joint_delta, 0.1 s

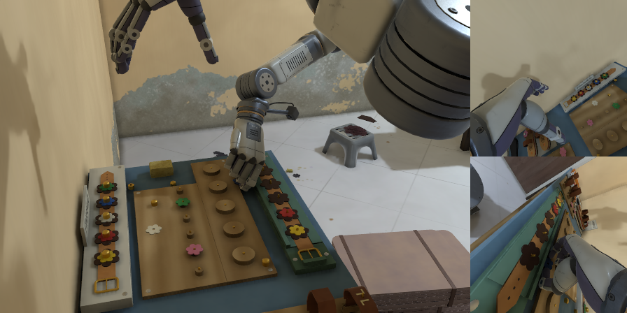R joints 31 59 -55 106 86 -42 -77, 486 -208 -5, 43 5 -90, -9 100 1, 13, tips 18 26 107, 18 65 108, 7 43 71, -10 40 62, -21 40 56. L joints 94 19 -69 89 59 -97 63, 611 27 355, 0 0 -100, -100 0 0, 96, tips 15 12 123, 21 -106 124, 4 -106 125, -13 -107 122, -28 -104 102. Torso joints 705. Base. Camera 608 659 546, -12 -87 -48, -99 14 -1

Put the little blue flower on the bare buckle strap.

R500500500500500499501487t500503498i501495498m500500497r500500497l500500498 B500500500
